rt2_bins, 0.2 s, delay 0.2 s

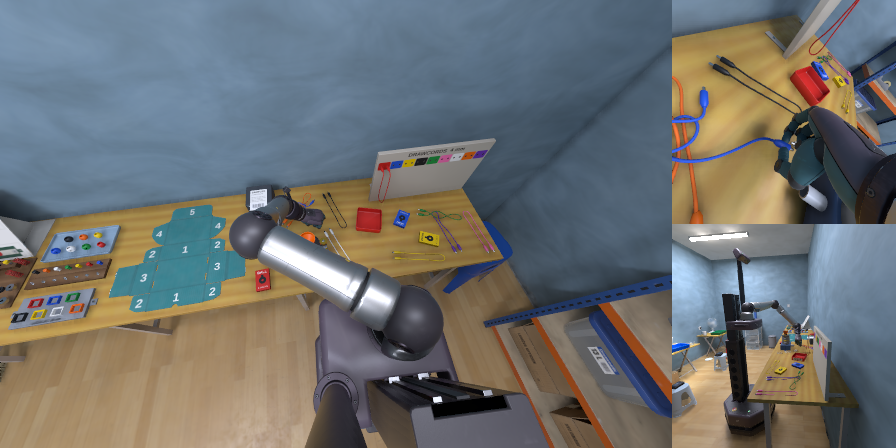R 535 187 33, 0 0 -100, 17 -99 0, 0, tips 18 36 105, 20 56 107, 7 45 63, -10 42 56, -22 42 51. Base. Camera 10 150 901, 51 -5 -86, -10 -99 0

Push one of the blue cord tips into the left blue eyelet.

0 127 128 122 128 128 128 255 128 128 128 128 128 128 128 128 128 128 128 128 128 128 128 128 128 128
